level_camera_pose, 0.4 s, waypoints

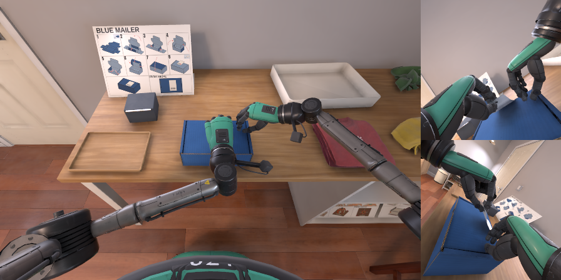R 116 487 431, -41 90 15, -84 -43 33, 5, tips 15 37 124, 21 57 125, 4 57 126, -13 57 121, -28 59 110. L 37 441 397, -6 69 72, 3 72 -69, 0, tips 15 -38 124, 24 -49 125, 7 -49 125, -10 -43 56, -22 -42 51. Base. Head 0 49. Camera 584, 0 79 62, 100 0 0
R529622358459590515416457533005t500500500i500500500m500500500r500500500l500500500 L509610349494569572503572431000t500500500i500500500m500500500r500500500l500500500 B500500500 E500500

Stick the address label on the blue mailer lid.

R529623358460590514416457533018t496487503 L509617345494571571503571429000t501489497i498505498m499504497l501501501 E500499
